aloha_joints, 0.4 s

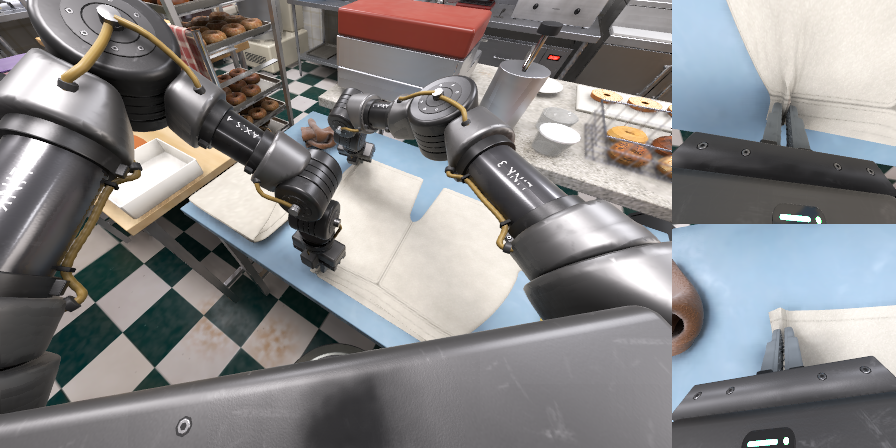R joints 92 1 -122 48 -62 -12 -7, 762 -193 858, 49 -30 -82, -52 -85 0, 4. L joints 109 -10 -121 115 -52 4 -10, 369 -10 856, 1 0 -100, -66 -75 -1, 8. Torso joints 691. Base. Head -9 54. Camera 121 -10 1377, 58 -9 -81, -15 -99 0
[1.906, -0.172, -2.107, 2.009, -0.908, 0.066, -0.178, 0.08, 1.606, 0.022, -2.132, 0.838, -1.078, -0.218, -0.122, 0.04, 0.691, 0.000, 0.000, 0.000, -0.149, 0.948]

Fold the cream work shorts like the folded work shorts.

[1.926, -0.179, -2.085, 2.003, -0.916, 0.111, -0.178, 0.04, 1.655, 0.074, -2.103, 0.945, -1.111, -0.245, -0.079, 0.00, 0.690, 0.000, 0.000, 0.000, -0.147, 0.948]
